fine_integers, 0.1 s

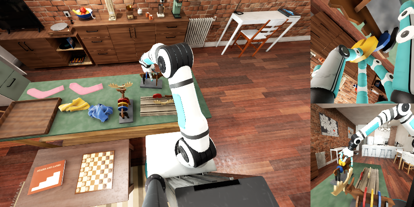R 803 148 230, 56 -12 -82, 20 98 0, 5, tips 0 -11 146, 96 -31 143, 6 9 146, -6 8 146, -95 -31 143. Camera 41 180 896, 51 -6 -86, -11 -99 0
80324,14786,22995,2546,25256,-836,542,0,-1137,14562,9554,-3117,14263,615,859,14560,-587,833,14612,-9549,-3104,14270

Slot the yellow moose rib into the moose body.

80291,14823,22818,2485,25108,-938,629,0,1075,13051,9546,-3121,14268,-613,-888,13129,531,-1048,13114,-9538,-3106,14276
